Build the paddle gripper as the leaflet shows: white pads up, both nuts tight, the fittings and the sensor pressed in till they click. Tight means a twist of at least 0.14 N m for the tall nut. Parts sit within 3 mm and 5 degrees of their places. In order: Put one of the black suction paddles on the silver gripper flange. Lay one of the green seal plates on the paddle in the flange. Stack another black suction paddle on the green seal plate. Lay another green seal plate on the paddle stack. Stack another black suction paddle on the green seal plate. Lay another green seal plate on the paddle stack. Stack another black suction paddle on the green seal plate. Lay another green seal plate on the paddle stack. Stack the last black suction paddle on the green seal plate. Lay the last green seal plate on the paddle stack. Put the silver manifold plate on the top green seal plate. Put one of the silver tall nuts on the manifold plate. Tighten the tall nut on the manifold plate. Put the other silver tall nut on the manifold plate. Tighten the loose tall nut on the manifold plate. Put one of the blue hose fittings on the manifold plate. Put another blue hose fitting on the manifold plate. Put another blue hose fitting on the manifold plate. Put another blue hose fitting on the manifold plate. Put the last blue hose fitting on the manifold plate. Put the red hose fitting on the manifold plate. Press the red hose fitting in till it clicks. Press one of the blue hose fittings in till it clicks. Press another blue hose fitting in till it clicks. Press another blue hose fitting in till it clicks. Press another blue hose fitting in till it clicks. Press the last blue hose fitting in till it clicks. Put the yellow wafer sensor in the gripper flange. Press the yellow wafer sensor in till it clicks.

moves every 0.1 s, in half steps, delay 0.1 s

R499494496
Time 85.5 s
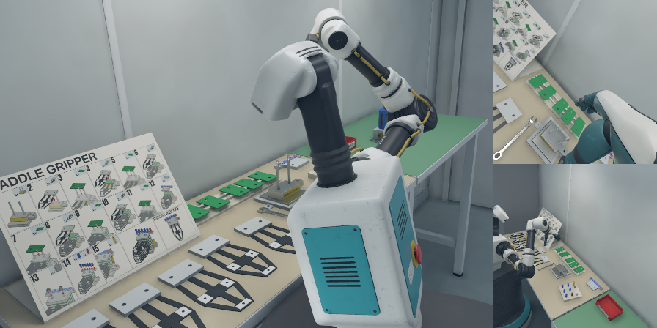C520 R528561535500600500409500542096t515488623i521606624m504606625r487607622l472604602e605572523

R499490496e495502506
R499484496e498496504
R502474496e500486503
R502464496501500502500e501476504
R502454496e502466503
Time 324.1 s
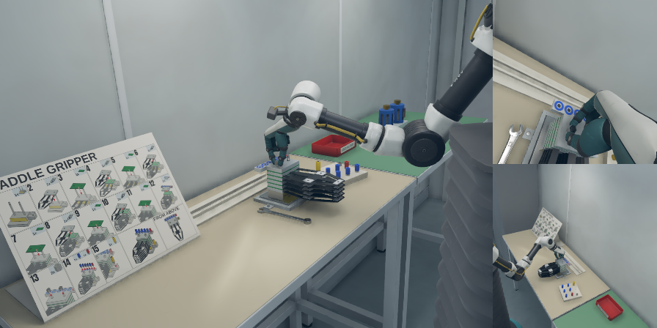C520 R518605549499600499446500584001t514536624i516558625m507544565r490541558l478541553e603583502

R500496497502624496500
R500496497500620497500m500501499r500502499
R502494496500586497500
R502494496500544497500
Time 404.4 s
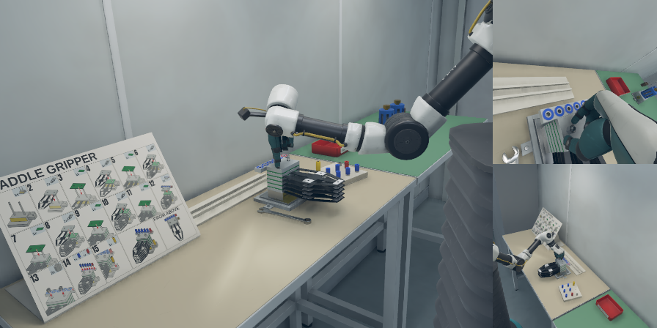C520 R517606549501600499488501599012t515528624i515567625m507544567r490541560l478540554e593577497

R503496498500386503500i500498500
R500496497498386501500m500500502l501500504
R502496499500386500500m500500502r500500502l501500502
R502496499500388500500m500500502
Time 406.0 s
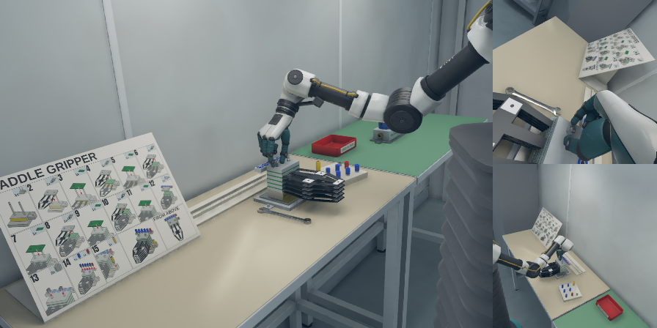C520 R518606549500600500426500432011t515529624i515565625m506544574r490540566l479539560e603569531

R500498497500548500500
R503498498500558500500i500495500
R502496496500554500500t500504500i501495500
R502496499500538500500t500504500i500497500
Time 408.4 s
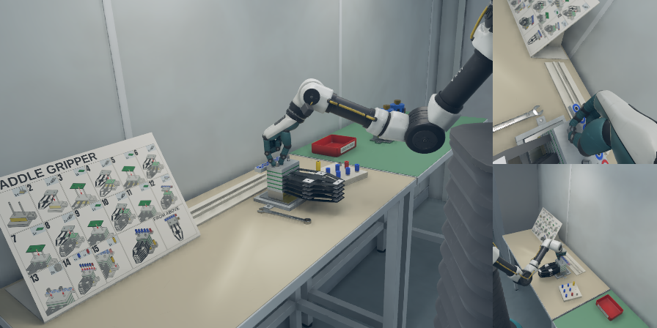C520 R518606549500600499400500507000t510538623i517558625m507545563r490543556l478542551e613581521

R501496502502518499500
R501496502502518499500
R501496502500516500500t516542473i509457471
R501494502500512500500
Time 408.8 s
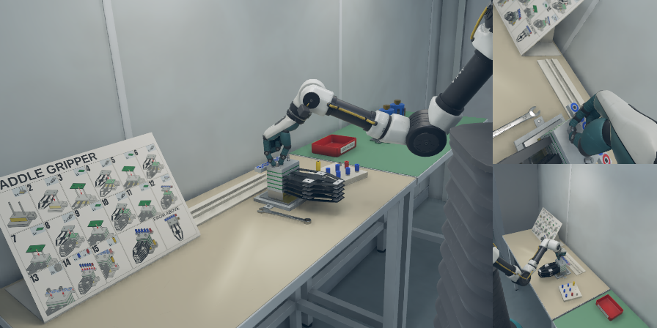C520 R518606549500600500402500519000t509539623i517558625m507545563r490543556l478542551e612582518

R501494502502508499500t518542472
R501496502502506499500
R501496502502506499500
R501494502502506499500
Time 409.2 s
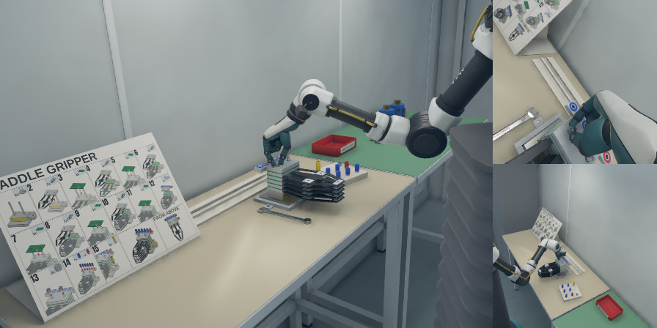C520 R518606549500600499403500524000t509539623i517558625m507545563r490543556l478542551e612582517

R501494502502508499500
R501496502502510499500t519542472i509458472
R501496502503514500500
hold
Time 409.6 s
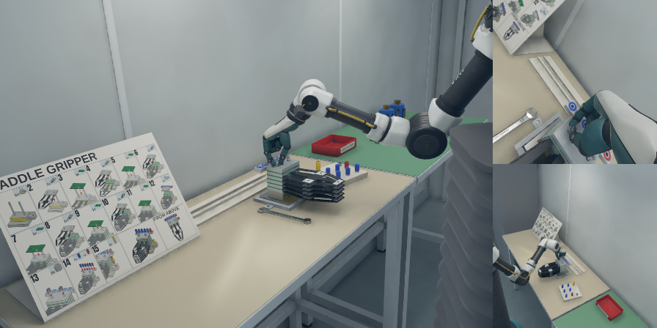C520 R518606549500600499404500529000t509539623i517558625m507545563r490543556l478542551e612583516

R501494502500506500500t521543471
hold
hold
R502496499500500500500
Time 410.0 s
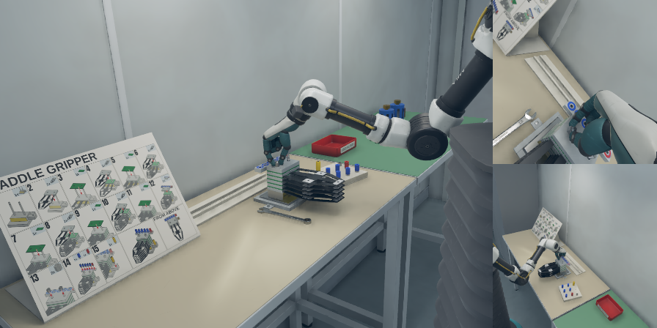C520 R518606549500600499406500533000t509539623i517558625m507545563r490543556l478542551e611583515

hold
hold
hold
R500496497500500500500
hold
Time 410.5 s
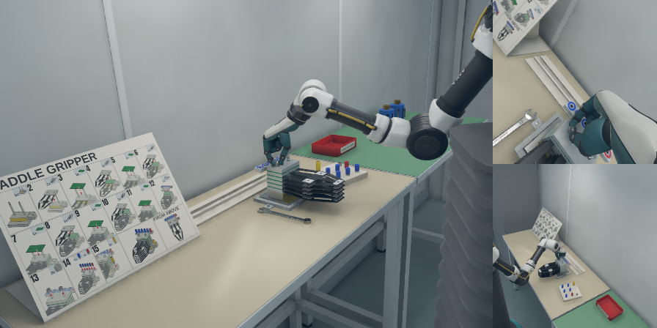C520 R518606549499600499405500533000t509539623i517558625m507545563r490543556l478542551e612583515

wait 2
Rt521542472i509459473
Rt512522491i503478491
Rt500499500i500501500
Rt501498500i501503500
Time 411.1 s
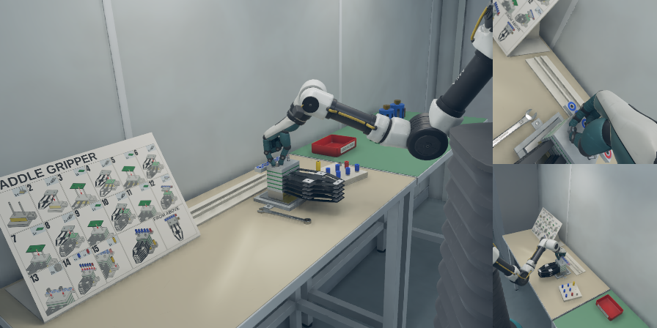C520 R518606549499600498405500532000t508538623i516558625m507545563r490543556l478542551e612583515

Rt502497500i501505500
Rt504492500i500508500m500499503r500498502l500499502
Rt506491501i498508500m500498507r500499504l500499503
Rt505494501i498504500m500498507r500497504l501498506
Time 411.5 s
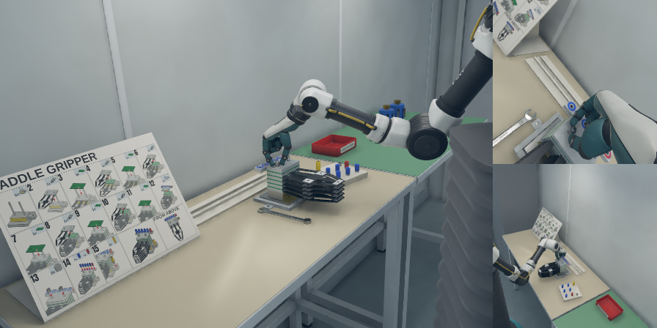C520 R518606549499600499405500533006t509533623i517563625m507545563r490543556l478542551e612583515

Rt504499501i499499500m500499507r500499506l500499504
Rm500500502r500500504l500500503
Rt501506499m499501504r500500505l501499503
Rt502517495i502487496m499501500r500500501l501499501
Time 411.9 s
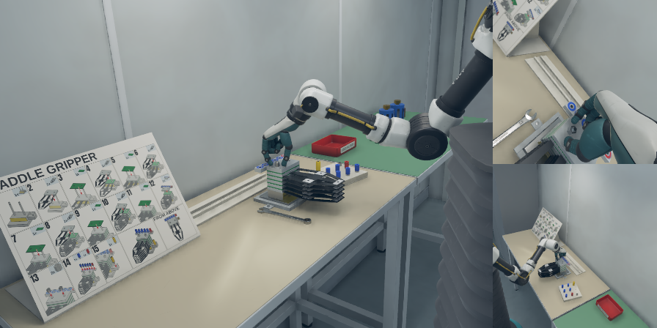C520 R518606549499600499406500533012t514528624i515566625m507543572r490541563l478540557e611583515

Rt503525491i503478492m500500497r500500497l501500498
Rm500500497r500500497
R502496499t501510498i501492498m500500497r500500497
Rt500503500i501498500m500500497r500500497l501501498
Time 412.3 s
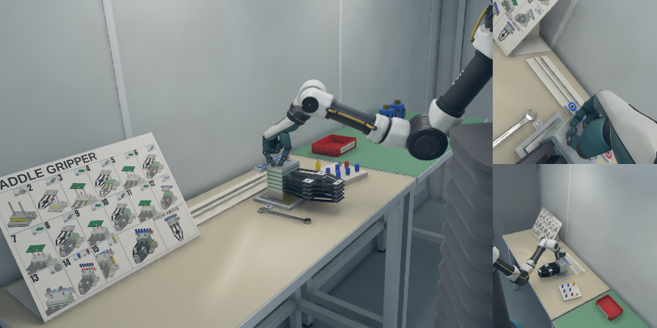C520 R518606548499600498405500533000t516538622i516558623m506544570r490541562l479540556e611583515

R504490502t499499501i500502501m500500497l500501498
R504470505503502498500t499498500i499503501m500500497r500500497l500500498
R506450511503508498500t499497500i499503500m500501498r500501499l500500499
R524438527502530499500t499500500i499500500m500501500r500501500
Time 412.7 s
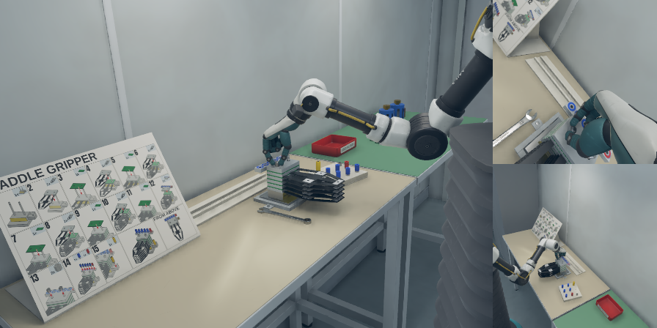C520 R518604549500600499406500533002t516536623i516561624m506544567r490541559l479541554e611583515

R544444544499554498500t500493501i499504501m500500507r500499507l500499505
R557464554499566498500m500499507r500499506
R539484538500546500500
Rm500500502r500500502l500500502
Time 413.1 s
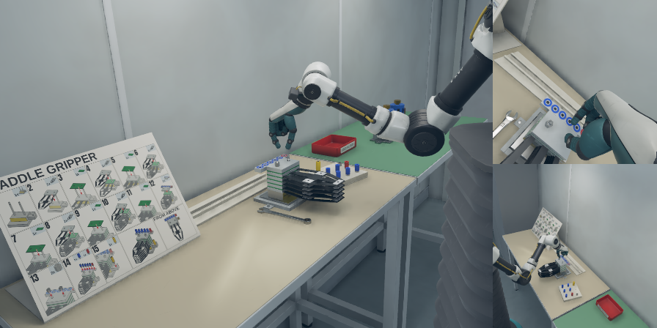C520 R524595557500600499419501559009t515531624i515565625m506544571r491540564l479539557e612581519

Rm500500502
Rl500500501
R504498502500504500500
R517500515500518500500
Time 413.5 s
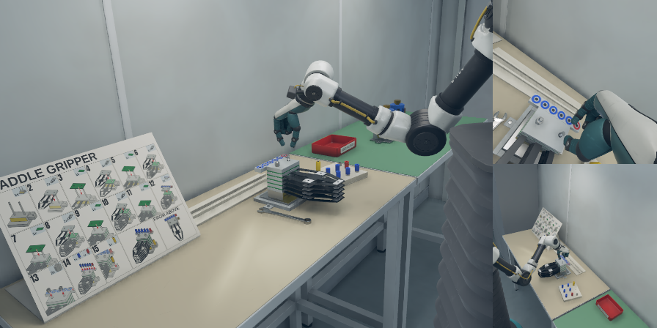C520 R526595559500600499425501566011t515529624i515566625m506543574r491540566l478539559e612582519

R533506530500534500500
R549512548499554498500
R561518559499568498500
R567520567500574497500
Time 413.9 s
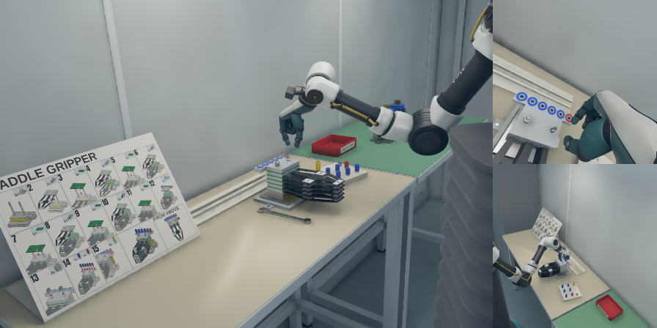C520 R532596564500600498440501580011t515528624i515566625m506543574r491540566l478539559e615582521

R570522568500578497500
R570520568502578496500
R568520566502578496500
R570522568503578498500
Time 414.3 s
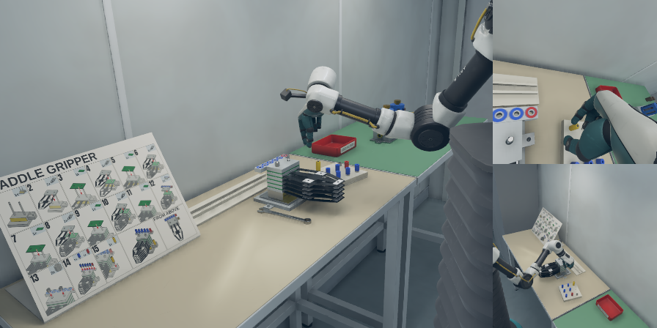C520 R545601578500600498487502599011t515528624i515566625m506543574r491540566l478539559e618580526

R568522566502578499500
R568524566502578499500
R569526563503578498500
R568530559504578499500
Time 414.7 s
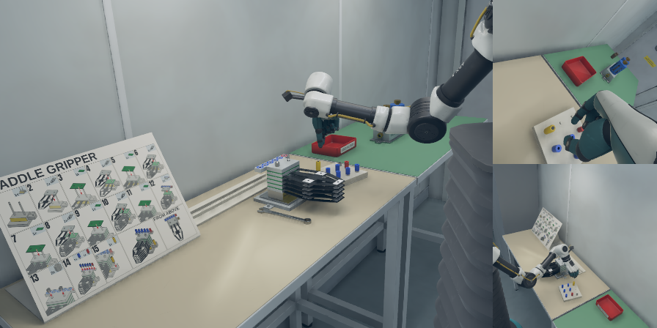C520 R558606592500600498539502592011t515528624i515566625m506543574r491540566l478539559e618576532

R566536553504574499500
R560542545503568500500
R548548533500556500500
R531544517500534500500
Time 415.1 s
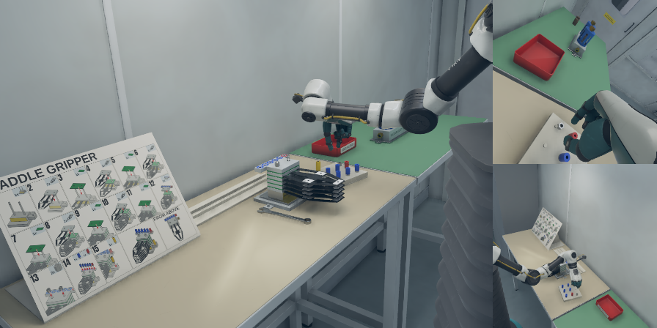C520 R570614603500600500578500562011t515528624i515566625m506543574r491540566l478539559e614571537

R514534505501516502500
hold
R502502496
hold
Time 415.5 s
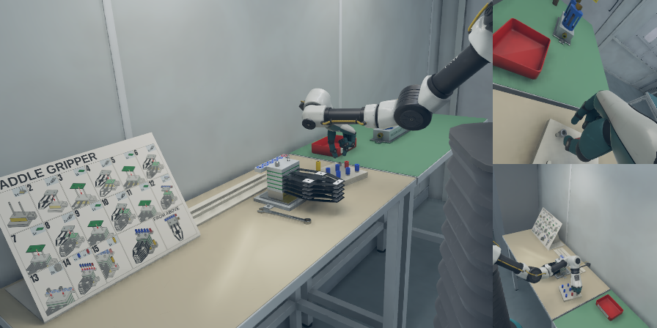C520 R574622606500600500588500548011t515528624i515566625m506543574r491540566l478539559e611569537

hold
R502502499499498498500
R500512500500496497500
R499530498
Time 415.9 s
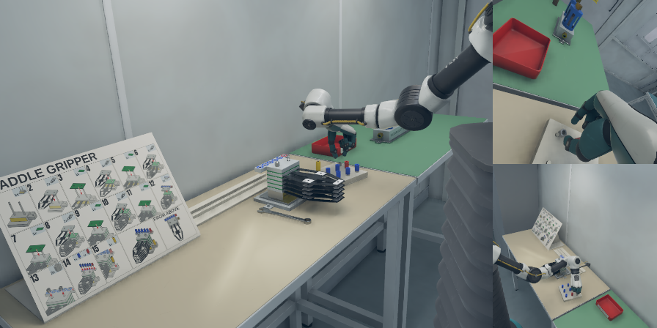C520 R574622606500600500587500549011t515528624i515566625m506543574r491540566l478539559e611569537

R499540496
R502532496
R502514499501498502500
R502502499
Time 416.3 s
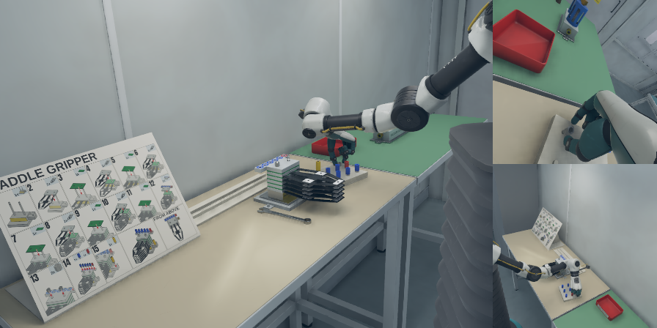C520 R574629606501600500587499550011t515528624i515566625m506543574r491540566l478539559e609569535

hold
Ri500499500
Rt501505499i501493498m500500499r500501499
Rt500507499i501491498m500500497r500500497l501500497
